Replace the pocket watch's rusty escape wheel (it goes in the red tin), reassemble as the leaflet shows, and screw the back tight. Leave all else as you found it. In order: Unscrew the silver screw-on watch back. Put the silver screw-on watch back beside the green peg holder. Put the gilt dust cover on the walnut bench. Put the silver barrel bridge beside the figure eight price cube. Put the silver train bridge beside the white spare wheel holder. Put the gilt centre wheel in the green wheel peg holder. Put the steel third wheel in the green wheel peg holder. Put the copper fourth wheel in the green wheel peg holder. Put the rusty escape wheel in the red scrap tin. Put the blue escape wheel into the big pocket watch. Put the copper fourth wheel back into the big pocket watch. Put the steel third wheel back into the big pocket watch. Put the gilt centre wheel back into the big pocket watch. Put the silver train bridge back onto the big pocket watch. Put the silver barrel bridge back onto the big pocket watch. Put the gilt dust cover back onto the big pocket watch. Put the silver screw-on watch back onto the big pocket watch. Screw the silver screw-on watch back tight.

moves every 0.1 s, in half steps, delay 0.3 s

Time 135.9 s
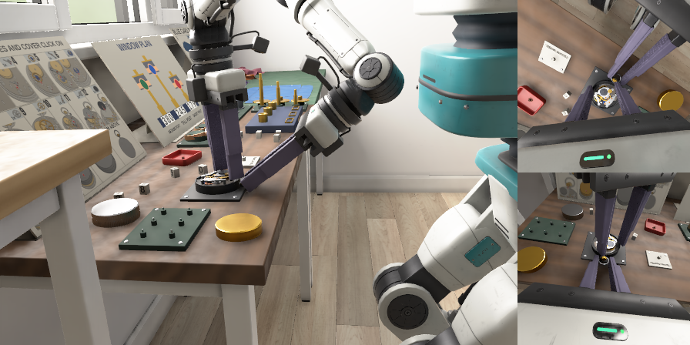C518 R492565439422562513517500599024e520483489 L484561444505600501548499413052e508479375

L500498500
hold
L500500500500500500460
L500500500500500500460
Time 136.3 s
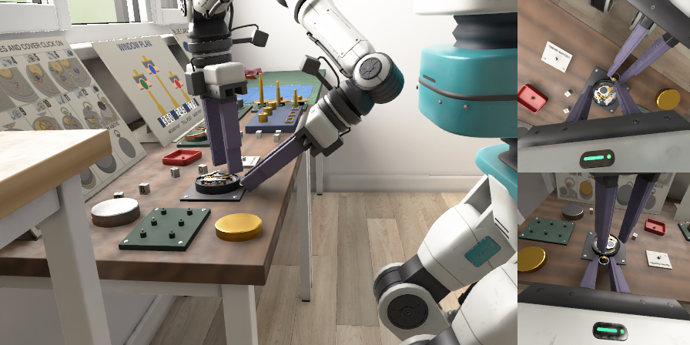C518 R492565439422562513517500599024e520483489 L484559444505600501549499413052e508478375

L500500500500500500460
L500500500500500500469
hold
hold
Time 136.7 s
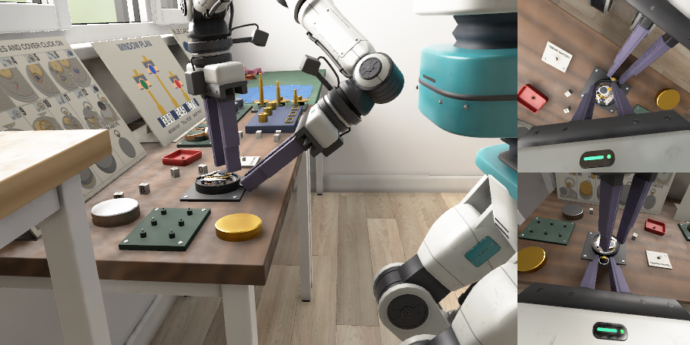C518 R492565439422562513517500599024e520483489 L484559444505600501548499413027e508478375

hold
hold
L496502499
L491506496
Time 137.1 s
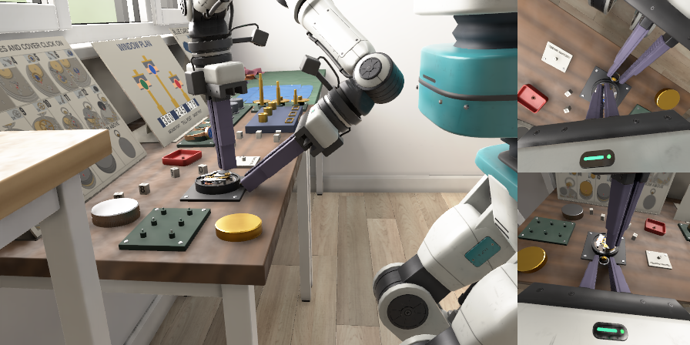C518 R492565439422562513517500599024e520483489 L484559444505600501548499413004e508478375

L489508495
L492510497
L498508499
hold
hold
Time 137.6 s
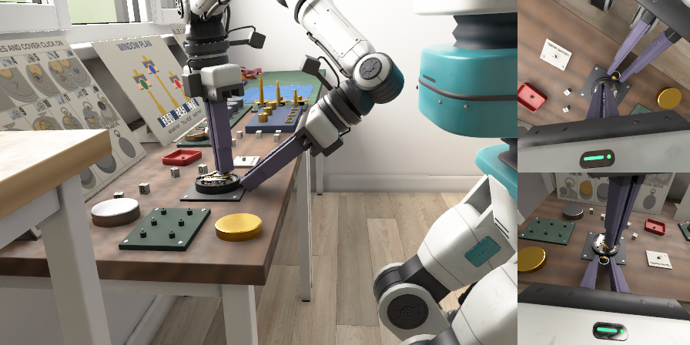C518 R492565439422562513517500599024e520483489 L482560443505600501548498413004e508479375

L506508499
L510512500
L507514500
L506518499
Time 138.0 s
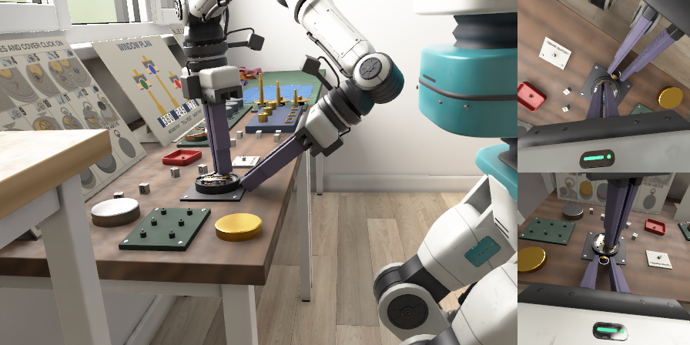C518 R492565439422562513517500599024e520483489 L482561443505600501548499413004e508479375

L503524499
L500526500
hold
L501526498
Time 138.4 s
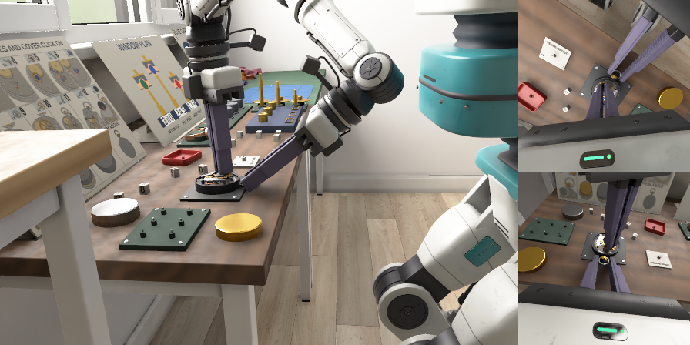C518 R492565439422562513517500599024e520483489 L482561443504600501549499413004e508479374

hold
hold
L501510498
L498496499501496498540
L497490498500486500540
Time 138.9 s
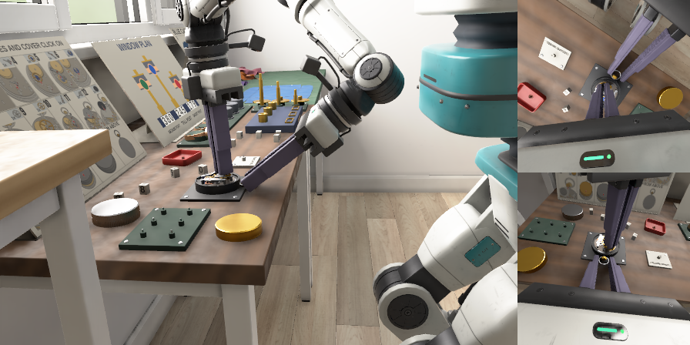C518 R492565439422561513517500599024e520484489 L482561443505600501549498413005e508480375

L497488498499474502540
L497492498497468501540
L495494497498466499540
L495496497497464501540
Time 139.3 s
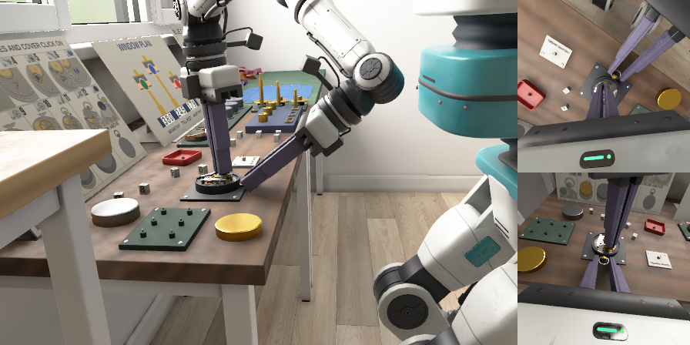C518 R492565439422561513517500599024e520484489 L482560443506600501553498415004e508479375

L496496495497464501526
L496496495497464501500
L495496497499464502500
L495498497499464502500
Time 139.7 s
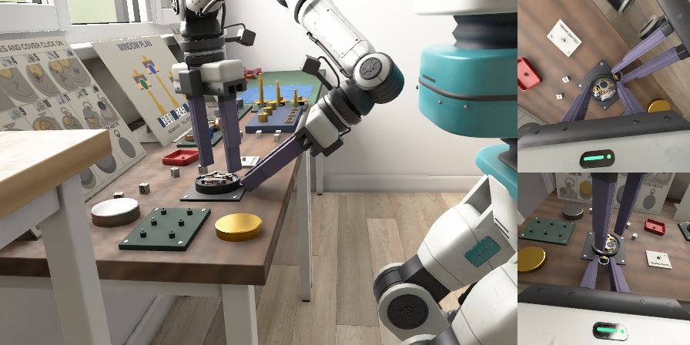C518 R492565439422562513517500599024e520483489 L481559443505600501570497429062e508478375

L495498497497466501500
L495496497498468499500
L497496498498468499500
L497496498499472502500
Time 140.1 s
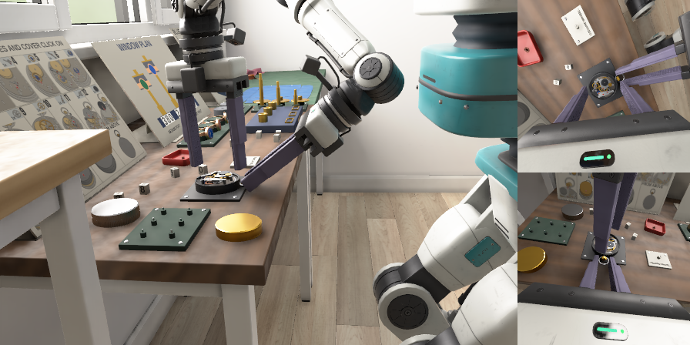C518 R492565439422562513517500599024e520483489 L480558442504600500587497451078e508477374

L497498498499480502500
L497500498500486500500
L498500499500492500500
L500500500500496500500
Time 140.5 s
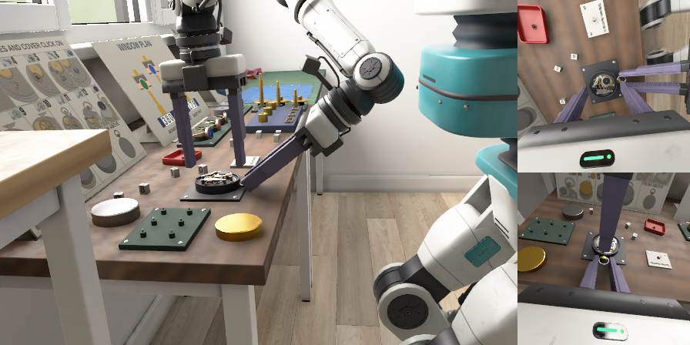C518 R492565439422562513517500599024e520483489 L479557441504600500597496476078e508476374

hold
hold
hold
hold
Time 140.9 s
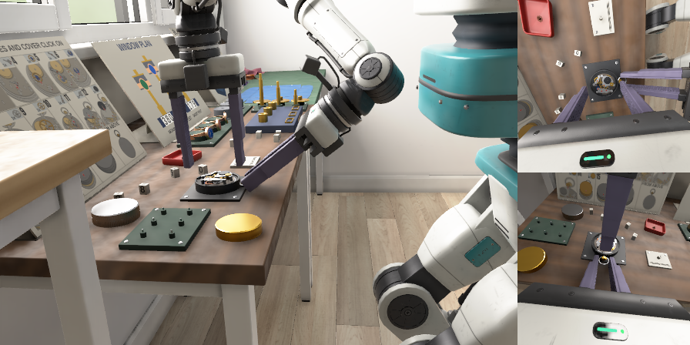C518 R492565439422562513517500599024e520483489 L478557441504600500599496483078e508476374

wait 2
L503494492500506500500e502488494
L506490480500514500500
L508492467502522501500
L513498456502530501500
L514498451500534500500
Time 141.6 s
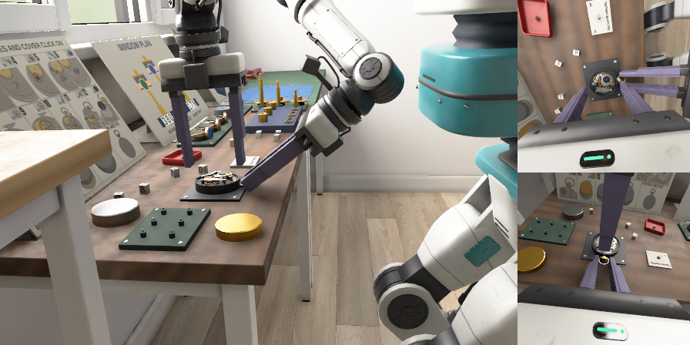C518 R492564439422562513517500599024e520483489 L479556440504600500598496480078e508475374

L515500450499536502500
L514500447499536502500
L514500447500536500500
L515500450500536500500
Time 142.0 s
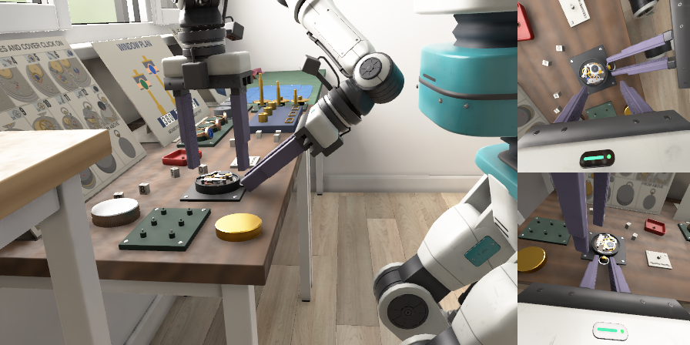C518 R492565439422562513517500599024e520483489 L481555430503600500591497458078e510474364

L515500450500536500500
L514500447500536500500
L514502447500534500500
L515502450500534500500
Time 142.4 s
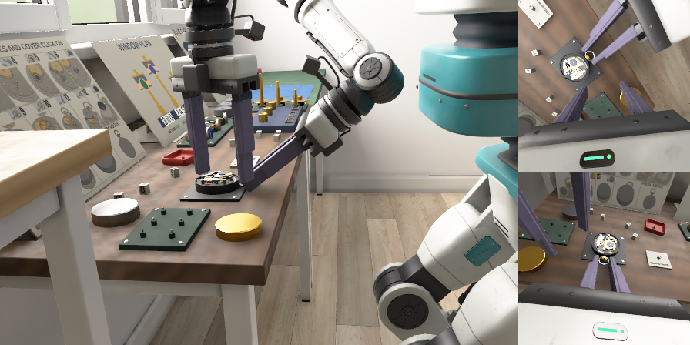C518 R492565439422562513517500599024e520483489 L484555419501600500576499435078e514474353

L514500451500536500500
L513502453499534502500
L512506457499530502500
L509518465500522500500
